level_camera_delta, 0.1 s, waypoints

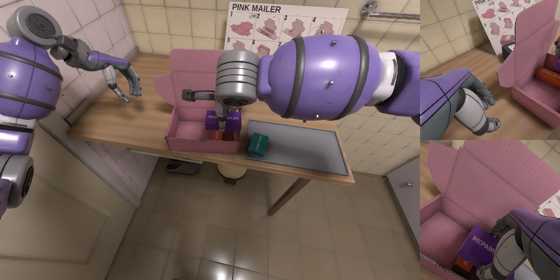R 35 355 345, 0 100 -1, 7 1 100, 50, tips 15 14 124, 21 79 125, 4 79 125, -13 79 121. L -232 326 417, 26 94 -24, -48 -9 -88, 24, tips 15 -28 124, 21 -66 125, 4 -67 125, -13 -67 121. Base. Head 7 53. Camera 1286, 0 79 61, 100 0 0

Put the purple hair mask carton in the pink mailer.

R429503515501501500485t501514498i500492499m500496500r500499500 L499500500500500500501t499499500i501500500m500501500r500500500 B500499500 E504499
